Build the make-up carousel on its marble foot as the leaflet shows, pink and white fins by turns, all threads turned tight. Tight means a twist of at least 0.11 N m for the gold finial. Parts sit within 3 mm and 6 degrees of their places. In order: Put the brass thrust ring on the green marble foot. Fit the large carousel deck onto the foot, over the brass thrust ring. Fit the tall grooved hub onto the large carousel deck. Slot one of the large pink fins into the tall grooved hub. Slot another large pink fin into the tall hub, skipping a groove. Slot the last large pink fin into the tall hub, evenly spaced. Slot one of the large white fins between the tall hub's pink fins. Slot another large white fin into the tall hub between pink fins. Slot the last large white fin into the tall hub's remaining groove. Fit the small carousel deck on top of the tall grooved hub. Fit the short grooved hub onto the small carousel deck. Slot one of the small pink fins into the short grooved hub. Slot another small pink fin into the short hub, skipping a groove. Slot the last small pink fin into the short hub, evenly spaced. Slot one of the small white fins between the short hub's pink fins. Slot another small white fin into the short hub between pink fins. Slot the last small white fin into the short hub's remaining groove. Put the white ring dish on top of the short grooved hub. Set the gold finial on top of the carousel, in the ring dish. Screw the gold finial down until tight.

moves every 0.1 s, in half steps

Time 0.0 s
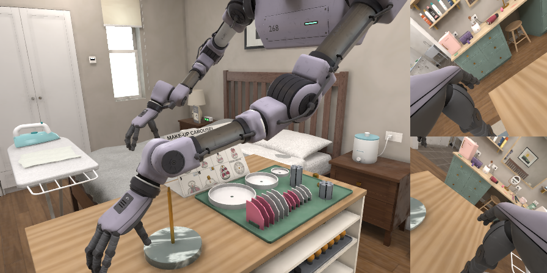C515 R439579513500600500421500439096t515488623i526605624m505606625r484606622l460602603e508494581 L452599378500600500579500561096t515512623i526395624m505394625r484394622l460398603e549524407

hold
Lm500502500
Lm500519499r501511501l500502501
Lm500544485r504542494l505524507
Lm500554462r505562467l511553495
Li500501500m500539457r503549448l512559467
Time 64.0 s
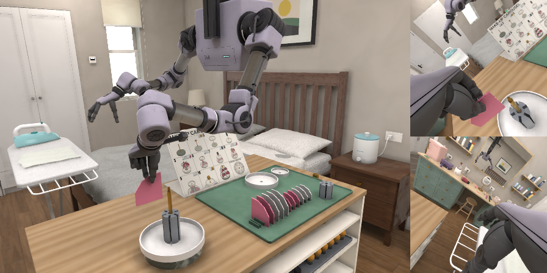C515 R379565573486598487418481446096t515488623i526605624m505606625r484606622l460602603e455526659 L457587442496600507545508411000t515460624i521445625m505446625r488457556l472460551e522548472

L498564501
L502534499
hold
hold
hold
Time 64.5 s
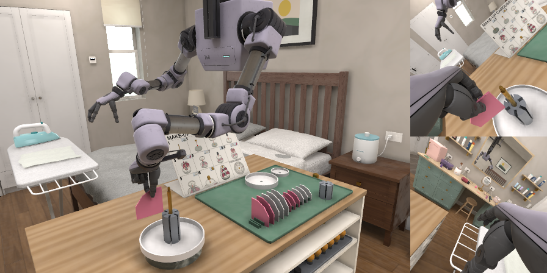C515 R379566573486598487418481446096t515488623i526605624m505606625r484606622l460602603e455526659 L456596442497600507542508410000t515460624i521445625m505446625r488457556l472460551e520548472

L503506503496502500500
L509514505493504499500
L507520506496504500500
L503520503
L500512500
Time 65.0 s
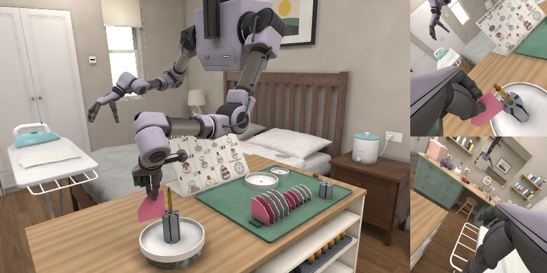C515 R379566573486598487418481446096t515488623i526605624m505606625r484606622l460602603e455526659 L458599443497600504540505408000t515460624i521445625m505446625r488457556l472460551e521549474

hold
hold
L500528500
L500558500
L501582502499502498500
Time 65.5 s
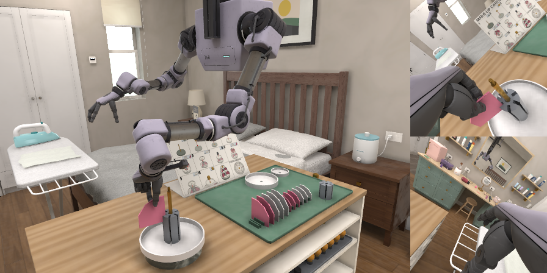C515 R379566573486598487418481446096t515488623i526605624m505606625r484606622l460602603e455526659 L458606443497600505540505408000t515460624i521445625m505446625r488457556l472460551e520548474

L501588502499502498500
L503572501
L503548501
L502524499
L500508500
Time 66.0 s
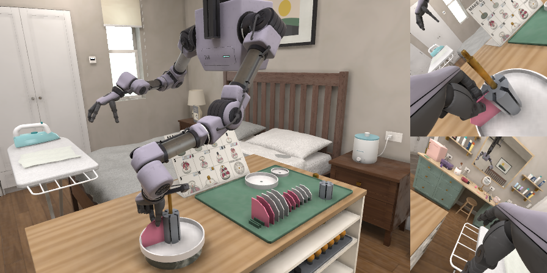C515 R379566573486598487418481446096t515488623i526605624m505606625r484606622l460602603e455526659 L458622443498600505539505408000t515460624i521445625m505446625r488457556l472460551e515544472

hold
hold
L500502500t501488495i499507497m500506497
L500504500t500496499i500502499m500502499
Lt500501500i500499500m500499500
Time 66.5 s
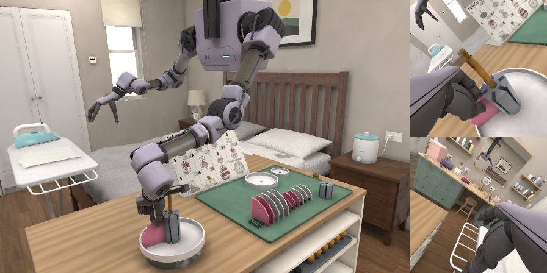C515 R379566573486598487418481446096t515488623i526605624m505606625r484606622l460602603e455526659 L458622443498600504539505408000t515460624i521445625m505446625r488457556l472460551e515544472

L500502500
L500502500i500499500m500499500
L500498500t500501500i500499500m500499500
L500478500t500503500i500497500m500497500
L500452500t500506500i500495500m500495500r500501503l500501502
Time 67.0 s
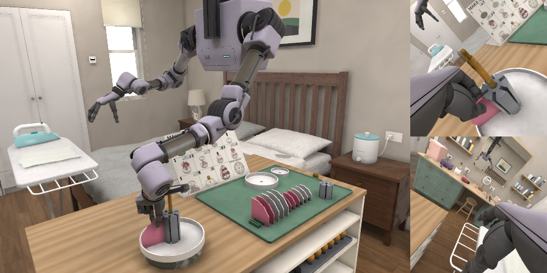C515 R379566573486598487418481446096t515488623i526605624m505606625r484606622l460602603e455526659 L458621443498600504539505408005t515463625i521442625m505444626r488457556l472460551e515545472

L502422499500494500500t500504500i500497500r500501505l500501504
L504402498500486500500r500501505l500501504
L512396497502474499500r500501506l500501505
L519396498502466499500r500501505l500501504
L530416499501466497500r500501504l500501504
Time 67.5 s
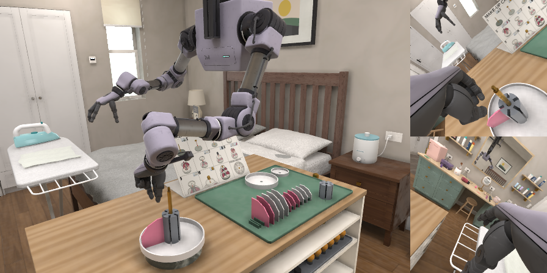C515 R379565573486598487418481446096t515488623i526605624m505606625r484606622l460602603e455526659 L460597443497600503554504416012t515467625i522439625m505440626r489459564l473462557e527552476

L541444503501468497500
L558472511502466499500
L575492521500460500500
L597512535499448498500
L613526550501436497500
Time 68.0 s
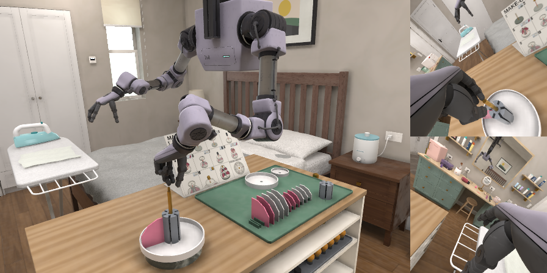C515 R379565573486598487418481446096t515488623i526605624m505606625r484606622l460602603e455526659 L476590446498600501580503439012t515467625i522439625m505440626r489460566l473463560e553559481

L620534560502430499500
L616536561500428500500
L614540562500426500500
L615542564499426498500
L612544563499430498500
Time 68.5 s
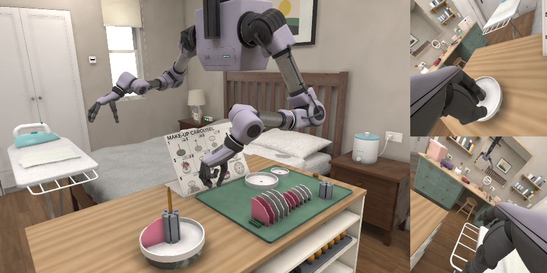C515 R379566573486598487418481446096t515488623i526605624m505606625r484606622l460602603e455525659 L507599462498600500600502501012t515467625i522439625m505440626r489460566l473463560e596552508

L610546562499434498500
L610550564501438497500
L608552563501442497500
L599556558499450498500
L588560552499460498500
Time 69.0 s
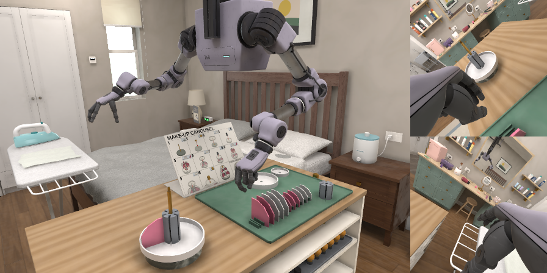C515 R379566573486598487418481446096t515488623i526605624m505606625r484606622l460602603e455526659 L535612478499600501585500552012t515467625i522439625m505440626r489460566l473463560e609534542

L560554536499478498500
L536544521499490498500
L514524507
L504510505
hold
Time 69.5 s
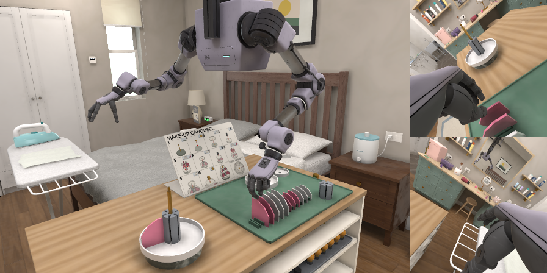C515 R379566573486598487418481446096t515488623i526605624m505606625r484606622l460602603e455526659 L544620483500600500579500561012t515467625i522439625m505440626r489460566l473463560e610530548

hold
L502516499
L502532499500502500500
L500540500
L500538500
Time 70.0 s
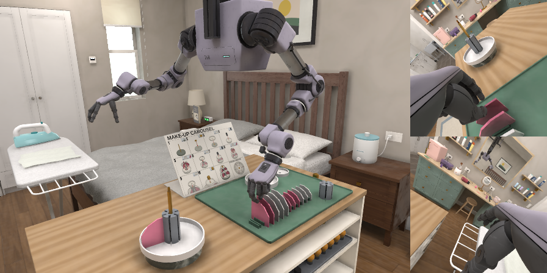C515 R379566573486598487418481446096t515488623i526605624m505606625r484606622l460602603e455526659 L544626483500600500580500560012t515467625i522439625m505440626r489460566l473463560e608532546

L500532500
L500522500
L500512500
hold
hold
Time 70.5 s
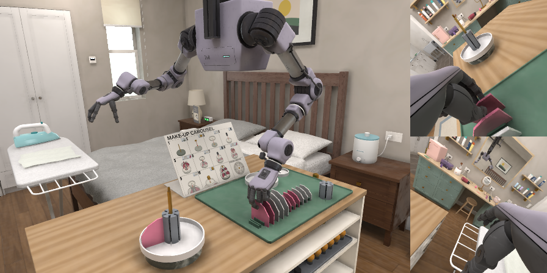C515 R379566573486598487418481446096t515488623i526605624m505606625r484606622l460602603e455526659 L544631483500600500580500560012t515467625i522439625m505440626r489460566l473463560e606534545

hold
Lt500496500i500503500m500504500
L500498500t500494500i500505500m500506500
Li500505500m500506500
L503500501t500495500i500505500m500506500
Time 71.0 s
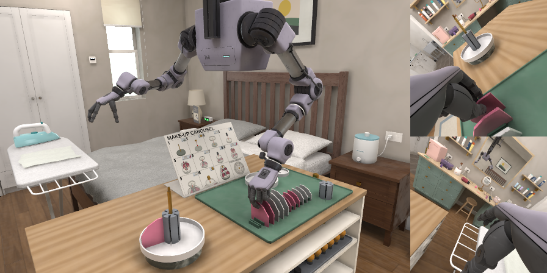C515 R379566573486598487418481446096t515488623i526605624m505606625r484606622l460602603e455526659 L544631483500600500580500560004t515463625i521443625m505444626r489460566l473463560e607534545

L503500501t500498500i500505500m500502499
L503496501498500501500t500495498i500502499m500503498
L503480501494506505500t501488496i500503498m500505497r500500498l500499498
L503462501491516509500t502482493i500506497m500508496r500500497l500500497
L503446497493530499500t502482493i499508497m500509496r500500497
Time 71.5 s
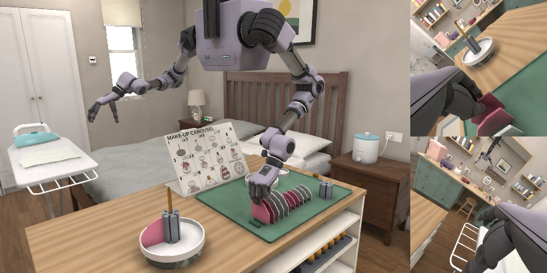C515 R379565573486598487418481446096t515488623i526605624m505606625r484606622l460602603e455526659 L544627483497600496583505556000t515460624i521445625m505446625r489460564l473462558e610531545

L500442491498542486500i499509497r500500497l500500498
L497448484501554478500r500500497l500500498
L499460478503560477500i499510496r500500497l500500498
L500470471502566479500r500499497l500500498
L498476468502572481500
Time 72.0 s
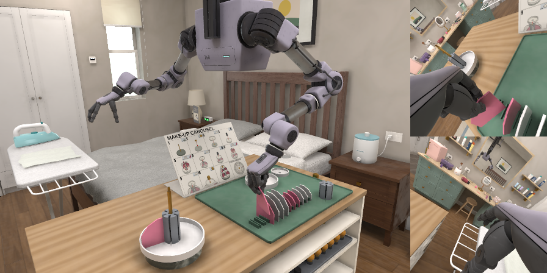C515 R379566573486598487418481446096t515488623i526605624m505606625r484606622l460602603e455526659 L545615479511599493599490511000t515460624i521446625m505447626r489459559l473462555e621529528

L499478470504572485500r500499497l500499498
L500476476506568489500
L502472481507574490500
L507470486509578491500r500499499l500499498
L509468487511584495500
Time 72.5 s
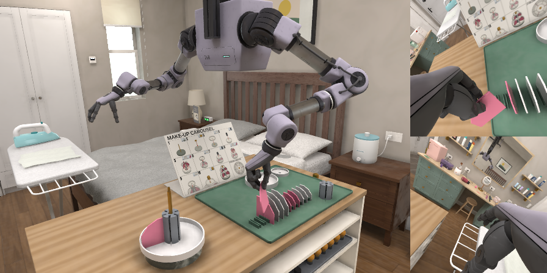C515 R379566573486598487418481446096t515488623i526605624m505606625r484606622l460602603e455526659 L546608473515598488583481447000t515460624i521446625m505447626r488458556l473461552e625525494

L512468488512586497500
L515468489513586499500
L517468490516586501500
L520466486519588502500
L522468486521584502500
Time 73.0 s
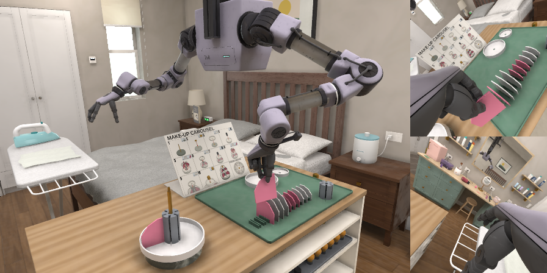C515 R379566573486598487418481446096t515488623i526605624m505606625r484606622l460602603e455526659 L549600471507599490529489405000t515460624i521446625m505447626r488458556l472461551e620519471

L524468485523582503500
L525468482523574503500
L525472478518556501500
L522480481513534499500
L514490487506514499500
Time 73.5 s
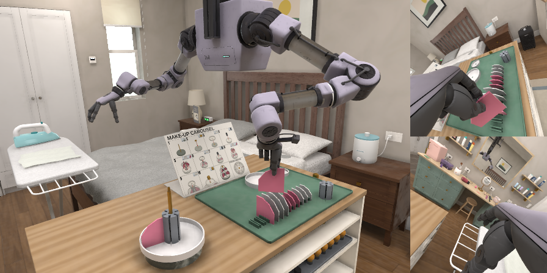C515 R379565573486598487418481446096t515488623i526605624m505606625r484606622l460602603e455526659 L555592467502600506465506406000t515460624i521446625m505447626r488458556l472461551e615521464

L504496494502504499500
hold
hold
L502500499
B499501496
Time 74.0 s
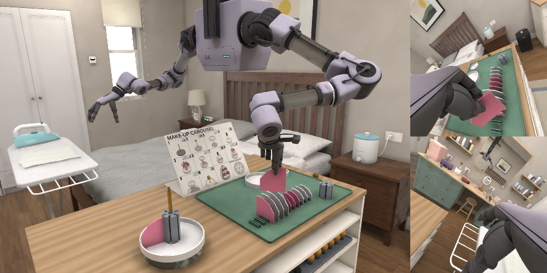C515 R379566573486598487418481446096t515488623i526605624m505606625r484606622l460602603e455526659 L556592467503600507464507407000t515460624i521446625m505447626r488458556l472461551e615520463

B498502489
B498504481
B497507473
B496509465
B495510458
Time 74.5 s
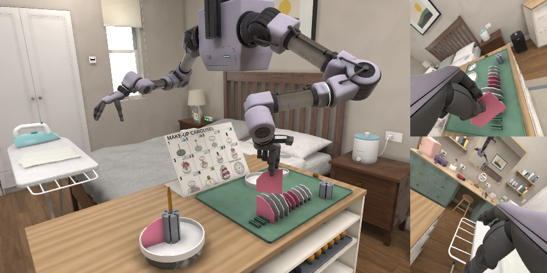C515 R383565582485598488415481452096t515488623i526605624m505606625r484606622l460602603e465526663 L552592464503600507458507410000t515460624i521446625m505447626r488458556l472461551e610520455

B494511450
B494513444
B493514438
B493516433
B492517427
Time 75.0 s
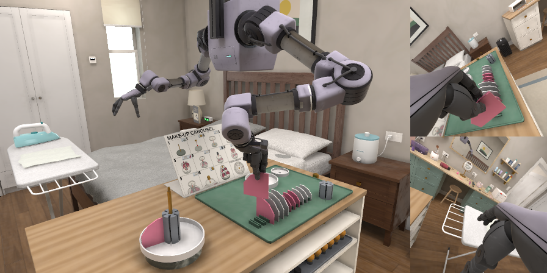C515 R399565609483598492406481472096t515488623i526605624m505606625r484606622l460602603e495526671 L538592457505600506439507421000t515460624i521446625m505447626r488458556l472461551e593520437

B492518423
B492519419
B491519417
B491520416
B491520415
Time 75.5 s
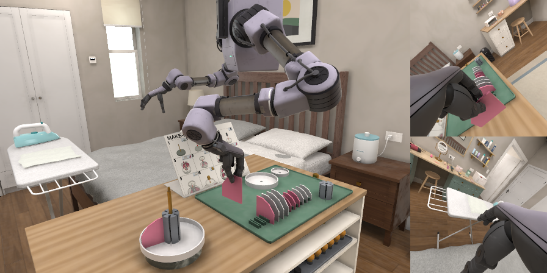C515 R429565640481598497402481501096t515488623i526605624m505606625r484606622l460602603e539525670 L517592453506600504418507443000t515460624i521446625m505447626r488458556l472461551e564520417

B491520415
B491520415
B491520414
B492520417
B492519420
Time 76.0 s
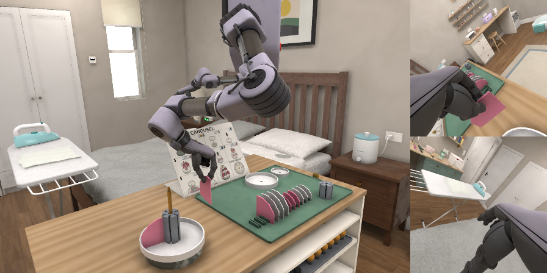C515 R468566660481598503407481530096t515488623i526605624m505606625r484606622l460602603e582525655 L495592455507600502405507470000t515460624i521446625m505447626r488458556l472461551e529520407

B492518422
B492517426
B492516432
B493514438
B494513442
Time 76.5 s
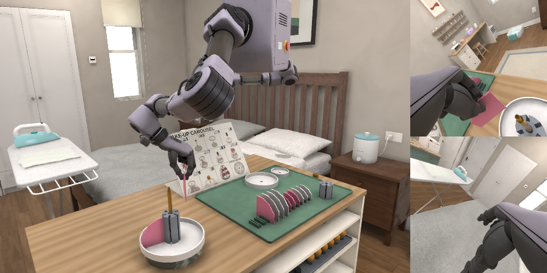C515 R504566667482598508418481554096t515488623i526605624m505606625r484606622l460602603e614525633 L478592462507600500400507496000t515460624i521446625m505447626r488458556l472461551e499520407

B495512449
B495510457
B496508465
B497506471
B497505479
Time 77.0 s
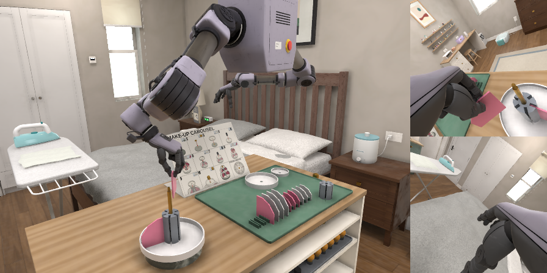C515 R526566667484598510427481565096t515488623i526605624m505606625r484606622l460602603e629526617 L469592469507600499401507511000t515460624i521446625m505447626r488458556l472461551e481520411

B498503488
hold
hold
hold
hold
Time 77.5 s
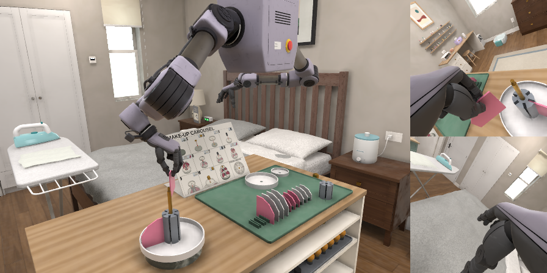C515 R529566666484598511428481567096t515488623i526605624m505606625r484606622l460602603e631526614 L468592469507600499401507513000t515460624i521446625m505447626r488458556l472461551e479520411

hold
L500508487
L502516471
L502520462502500499500
L503520463
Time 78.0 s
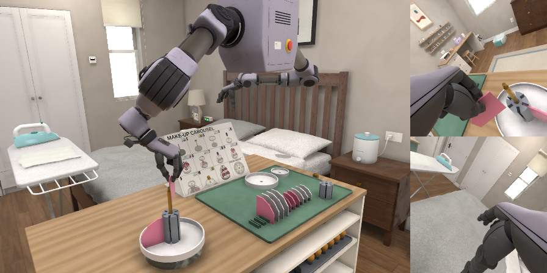C515 R529566666484598511428481567096t515488623i526605624m505606625r484606622l460602603e631526614 L468595464508600500401508513000t515460624i521446625m505447626r488458556l472461551e477514409

L502518475
L501516488
L501518497
L500518500
L500512500
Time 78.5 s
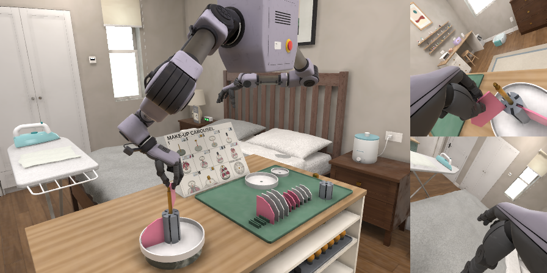C515 R529566666484598511428481567096t515488623i526605624m505606625r484606622l460602603e631526614 L469599461508600500401508513000t515460624i521446625m505447626r488458556l472461551e480516409

hold
hold
hold
L500528500501498502500
L499558498
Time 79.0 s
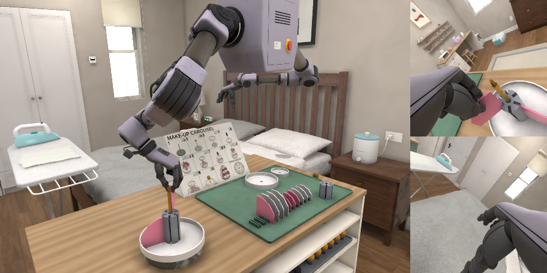C515 R529566666484598511428481567096t515488623i526605624m505606625r484606622l460602603e631526614 L468603461507600500401507512000t515460624i521446625m505447626r488458556l472461551e484520410

L502582499500498500500
L500590500500498500500
L502574499
L502550499
L499524498499500503500
